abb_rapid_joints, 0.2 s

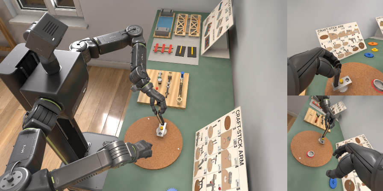R joints 135 67 -130 111 -60 52 156, 479 -241 197, 0 0 -100, 56 83 0, 47, tips 13 10 104, 20 69 106, 5 69 105, -9 34 55, -18 33 50. L joints 87 44 -94 124 35 -50 103, 507 7 144, 13 -56 -82, -97 8 -21, 10, tips 13 -29 104, 20 -52 105, 5 -51 105, -8 -35 48, -18 -34 43. Torso joints 655. Base. Camera 604 -599 1014, -16 62 -77, 98 20 -5
T_ROB_R: MoveAbsJ [134.7,66.9,-129.5,110.8,-60.2,51.9,156.2], vmax, fine, tool0;
T_ROB_R: g_MoveTo 46.5;
T_ROB_R: Set_thumb [12.8,9.7,104.4];
T_ROB_R: Set_index [20.3,68.9,105.6];
T_ROB_R: Set_middle [5.4,68.8,105.2];
T_ROB_R: Set_ring [-8.5,33.8,55.4];
T_ROB_R: Set_little [-17.9,32.6,50.0];
T_ROB_L: MoveAbsJ [87.4,44.4,-93.7,123.9,35.3,-50.1,103.5], vmax, fine, tool0;
T_ROB_L: g_MoveTo 9.6;
T_ROB_L: Set_thumb [12.5,-29.2,104.2];
T_ROB_L: Set_index [20.4,-51.5,104.9];
T_ROB_L: Set_middle [5.1,-51.4,105.1];
T_ROB_L: Set_ring [-8.2,-34.5,47.8];
T_ROB_L: Set_little [-18.1,-34.2,43.4];
Set_torso [655.0];
Set_base [0.0,0.0,0.0];

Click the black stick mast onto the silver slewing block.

T_ROB_R: g_MoveTo 46.8;
T_ROB_R: Set_thumb [12.7,9.8,104.5];
T_ROB_R: Set_index [20.2,69.1,105.6];
T_ROB_R: Set_ring [-8.6,33.8,55.0];
T_ROB_R: Set_little [-17.7,32.6,50.0];
T_ROB_L: MoveAbsJ [86.7,44.3,-93.8,123.9,34.2,-50.2,103.8], vmax, fine, tool0;
T_ROB_L: g_MoveTo 0.0;
T_ROB_L: Set_thumb [14.3,-47.0,97.6];
T_ROB_L: Set_index [18.6,-43.0,101.7];
T_ROB_L: Set_middle [4.2,-40.5,100.1];
T_ROB_L: Set_ring [-8.2,-34.5,47.7];
T_ROB_L: Set_little [-18.0,-35.0,42.6];
Set_base [0.0,-0.1,0.0];
